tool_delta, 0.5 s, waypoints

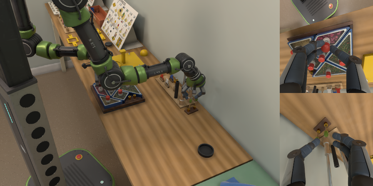R 266 867 1067, -3 98 20, -99 -5 13, 31, tips 0 -25 145, 12 23 146, -12 23 147. L -217 879 1199, 0 100 -5, -8 5 100, 11, tips 0 15 144, 12 -13 146, -12 -13 146. Base. Camera 1774, 0 62 78, 100 0 0

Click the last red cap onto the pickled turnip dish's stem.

R503499523501500501488t500504500i500497500m500496499 L500501513506498500489t500479490i500520491m500520491 B500500500
